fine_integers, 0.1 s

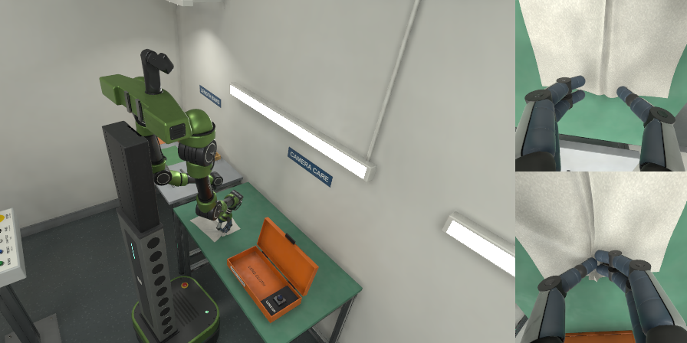R 360 -52 816, 1 0 -100, 99 -11 1, 0, tips 0 -14 143, 12 0 143, -12 -1 145. L 369 136 839, 5 0 -100, -100 7 -5, 45, tips 0 32 146, 12 -31 147, -12 -31 147. Base. Camera -522 -1160 2225, 59 58 -56, 73 -68 7
35985,-5208,81552,23339,20898,103,0,0,-1390,14282,1151,-3,14327,-1152,-95,14466,36906,13650,83948,-21118,22710,-540,4538,0,3170,14579,1152,-3070,14679,-1152,-3085,14682,0,0,0

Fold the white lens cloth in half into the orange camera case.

35915,-5243,81378,23351,20902,101,0,0,-689,14015,1152,-257,14195,-1151,-755,14206,36562,13462,82694,-21258,22861,-261,4562,0,3198,14582,1151,-3055,14668,-1152,-3097,14675,-1,0,0
